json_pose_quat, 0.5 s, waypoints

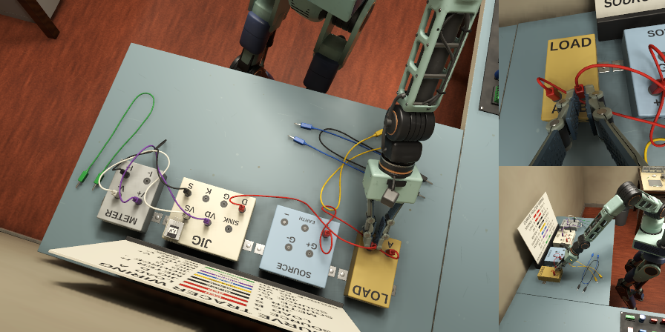R 488 488 879, 56 32 -76, 49 -87 0, 11. Base. Camera 729 342 1772, -23 -18 -95, -58 81 -1
{"arm": {"position": [0.488, 0.488, 0.879], "rotation": [0.088, -0.908, -0.237, -0.334], "gripper": 0.011}, "base": [0.000, 0.000, 0.000]}

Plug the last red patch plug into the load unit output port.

{"arm": {"position": [0.489, 0.488, 0.859], "rotation": [0.082, -0.913, -0.238, -0.320], "gripper": 0.000}}
